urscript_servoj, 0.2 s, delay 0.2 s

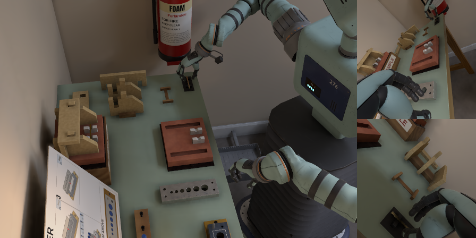R joints -38 69 28 137 62 -73 73, 309 -445 880, -1 0 -100, 94 -34 -1, 21, tips 13 22 105, 20 56 106, 5 56 105. L joints 79 68 -66 120 106 -59 16, 441 98 972, 0 0 -100, -36 93 0, 23, tips 12 -21 104, 20 -57 105, 6 -58 105. Torso joints 228. Base. Camera 920 587 1931, -33 -60 -73, -88 48 1
servoj([-0.6622, 1.2020, 0.4862, 2.3996, 1.0847, -1.2700, 1.2737]) # right
rq_move(189) # right
set_thumb([0.013, 0.022, 0.105]) # right
set_index([0.020, 0.056, 0.106]) # right
set_middle([0.005, 0.056, 0.105]) # right
servoj([1.3793, 1.1852, -1.1560, 2.0910, 1.8514, -1.0299, 0.2743]) # left
rq_move(182) # left
set_thumb([0.012, -0.021, 0.104]) # left
set_index([0.020, -0.057, 0.105]) # left
set_middle([0.006, -0.058, 0.105]) # left
set_torso([0.228])
set_base([0.000, 0.000, 0.0000])

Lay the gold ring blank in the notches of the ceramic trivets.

servoj([-0.6256, 1.1735, 0.4108, 2.3754, 1.0125, -1.2432, 1.2735]) # right
rq_move(222) # right
set_thumb([0.013, 0.027, 0.105]) # right
set_index([0.020, 0.050, 0.106]) # right
set_middle([0.005, 0.051, 0.105]) # right
set_thumb([0.013, -0.021, 0.104]) # left
